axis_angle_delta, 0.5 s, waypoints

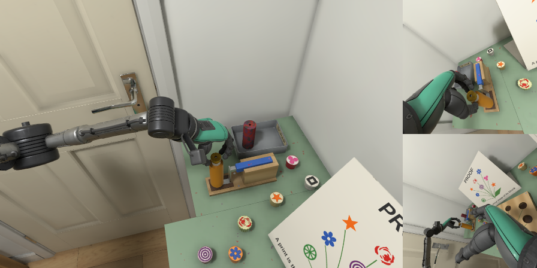R 440 -46 242, -13 99 10, 95 15 -26, 96, tips 15 -12 123, 21 106 124, 4 106 125, -13 107 122, -28 104 102. L 543 364 150, 0 0 -100, -94 -34 0, 33, tips 15 -23 124, 24 -71 125, 6 -71 125, -10 -40 62, -21 -40 56. Base. Camera 473 -11 691, 7 65 -76, 98 -19 -7

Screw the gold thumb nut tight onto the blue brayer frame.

right position: 0.0 0.0 0.0
left position: 0.2 0.1 0.0; rotation: 0.01 -0.01 1.00 61.6; gripper: 3.4; index: -0.1 0.0 0.0; middle: 0.0 0.0 0.0; ring: 0.0 0.0 0.4; little: 0.0 0.0 0.2
base: 0.0 0.0 0.0
